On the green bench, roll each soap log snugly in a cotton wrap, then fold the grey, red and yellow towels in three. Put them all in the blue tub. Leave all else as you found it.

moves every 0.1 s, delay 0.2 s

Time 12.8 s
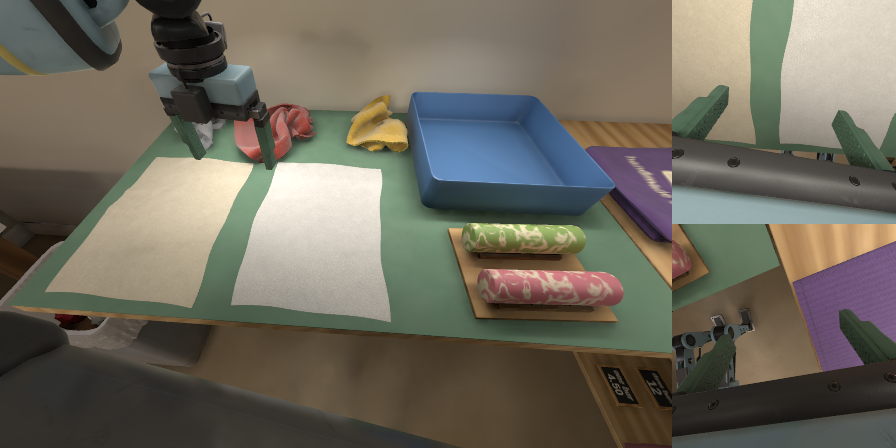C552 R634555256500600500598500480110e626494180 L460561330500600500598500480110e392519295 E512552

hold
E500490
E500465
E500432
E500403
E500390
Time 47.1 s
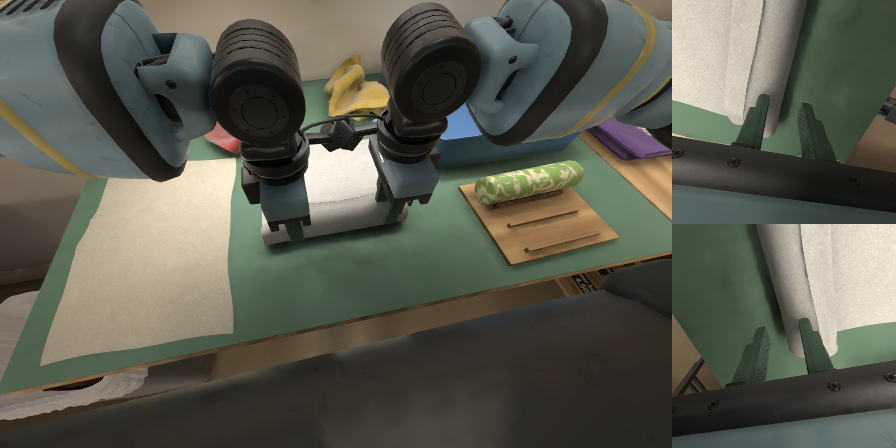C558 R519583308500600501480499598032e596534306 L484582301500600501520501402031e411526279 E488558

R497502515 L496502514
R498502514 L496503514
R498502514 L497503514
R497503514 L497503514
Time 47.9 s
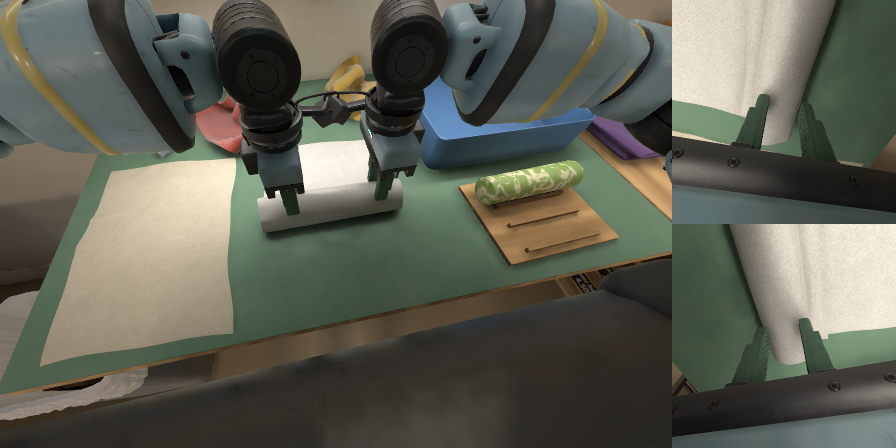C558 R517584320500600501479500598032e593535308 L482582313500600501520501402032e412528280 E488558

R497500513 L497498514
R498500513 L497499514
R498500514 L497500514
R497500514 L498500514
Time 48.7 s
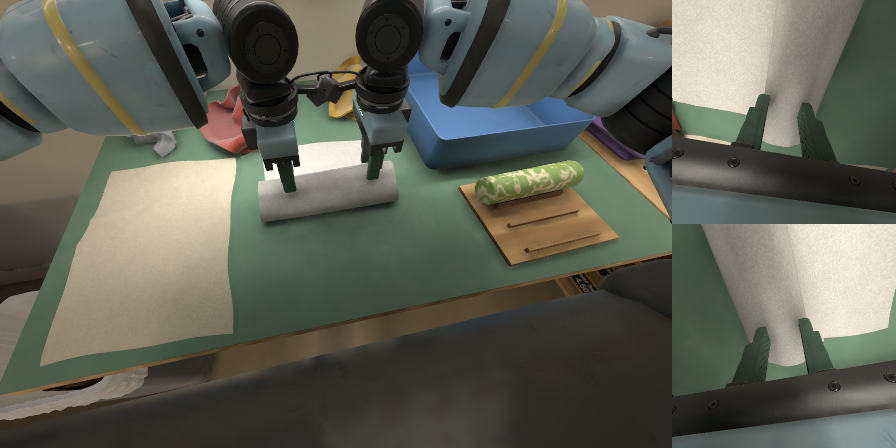C558 R514584332500600501479500598032e588536309 L479582325500600500520500402032e416529281 E488558

R497502514 L497502514
R498503513 L497502513
R498503512 L497503512
R498503510 L498503510
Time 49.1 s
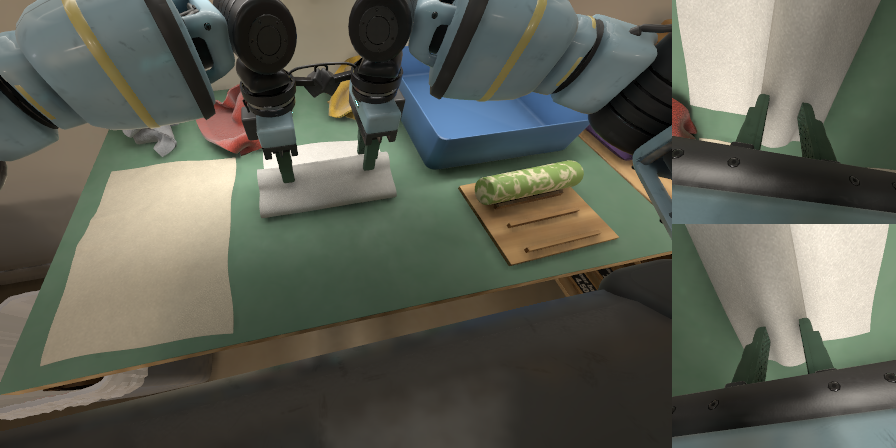C558 R513584338500600501479500598032e585536310 L478582331500600500520500402032e419530282 E488558

R499504508 L498503507
L499503504
hold
R500504501
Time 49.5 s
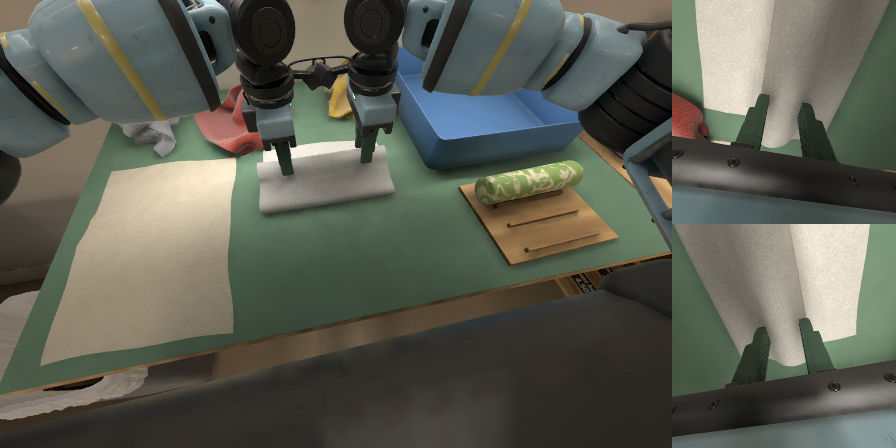C558 R512584342500600501479499598033e583536311 L477582334500600500520500402032e420531283 E488558

hold
hold
hold
hold
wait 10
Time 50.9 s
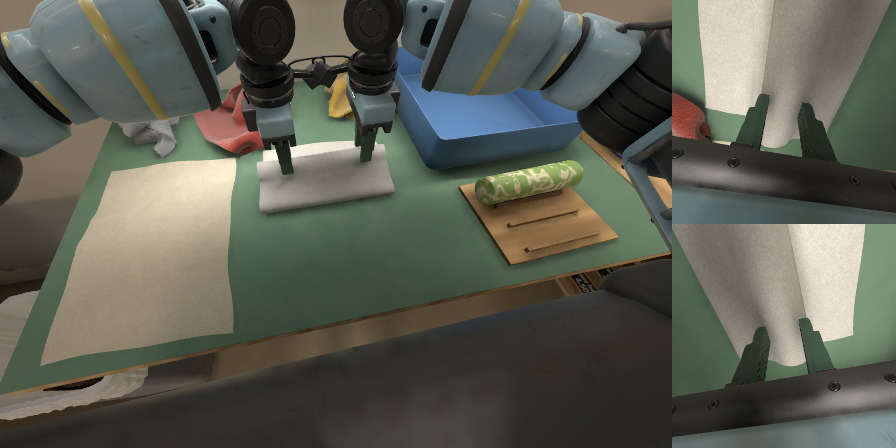C558 R512584342500600501479499598033e583536311 L477582334500600501520501402032e420531283 E488558

hold
R501502499499500500514 L499502501500500501514
R501501499499500500530 L499501501500500501530
L500499500500500500500
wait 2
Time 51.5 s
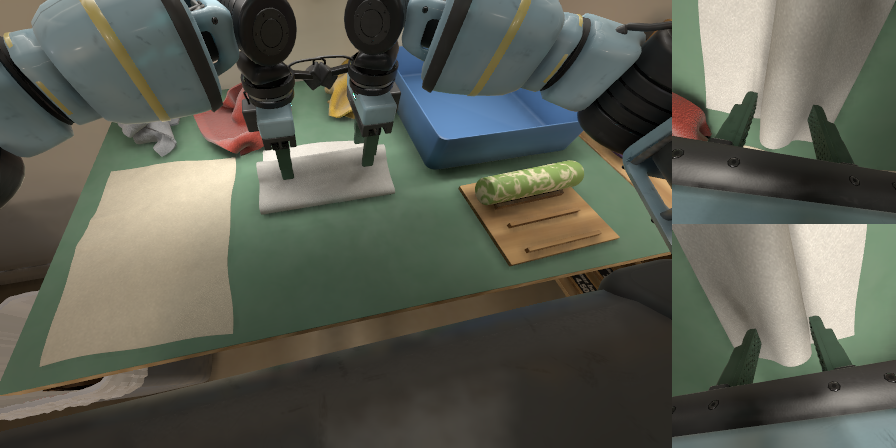C558 R513585341500600501479499598063e583536310 L477583334499600500520500402062e420531282 E488558

R500500500500500500507 L500500500500500500508
hold
hold
R500502500 L500502500
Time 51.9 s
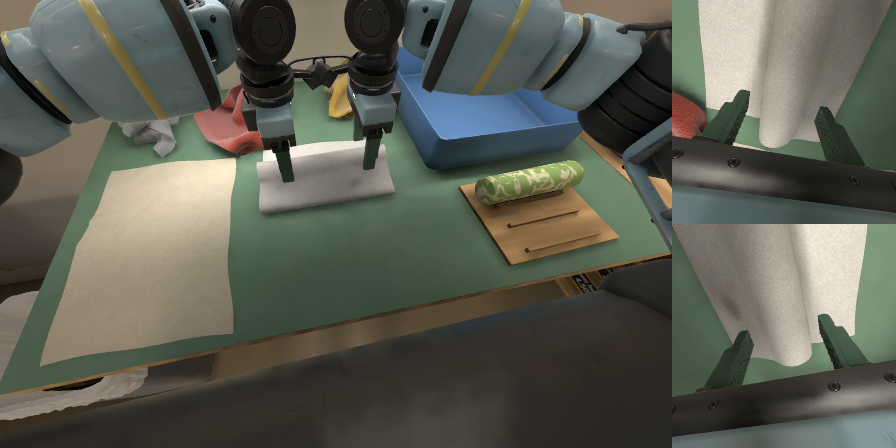C558 R513584341500600501479499598070e583536310 L477582334500600500520500402070e420530282 E488558

R500504500 L500505500
R500506500 L500507500
R500507500 L500508500
R500508500 L500508500
R500509500 L500509500
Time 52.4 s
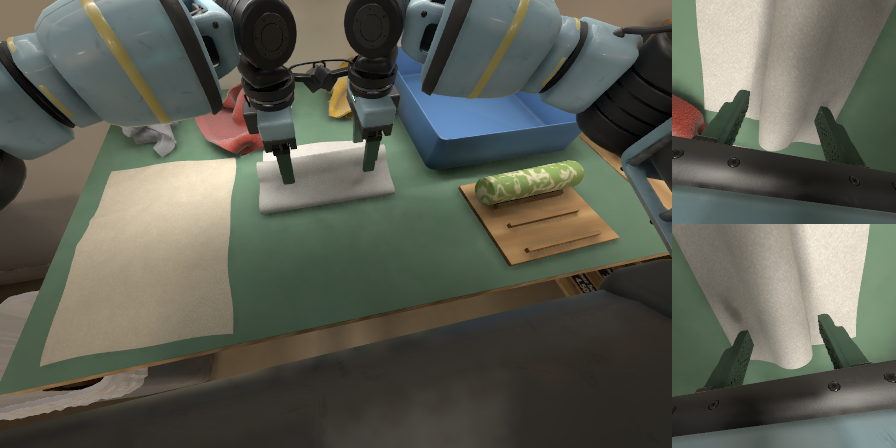C558 R512586341500600501479500598070e583537310 L477585334499600500520501402070e420532283 E488558

R500509500499501500500 L500509500
R500508500 L500508500
R500506500e500500499 L500507500e500500500
R500505499e501499499 L500506499
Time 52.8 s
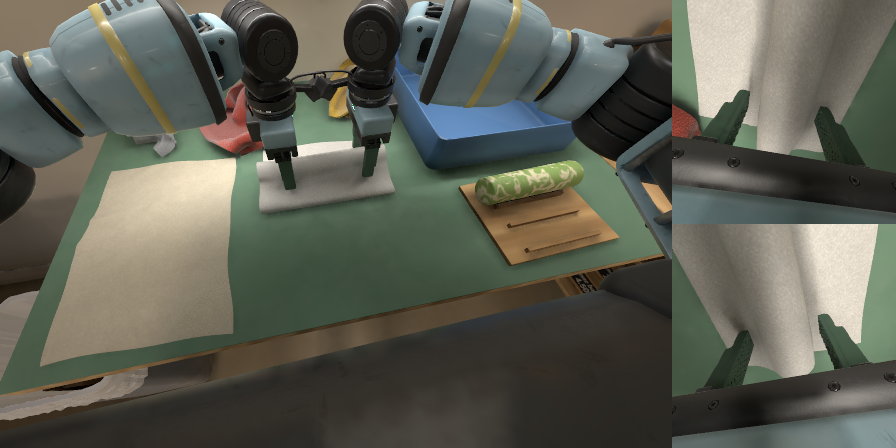C558 R513590341500600500480500598070e583539310 L477588334500600500520500402070e420534283 E488558

hold
hold
hold
R500500500500500500497 L500499500500500500497
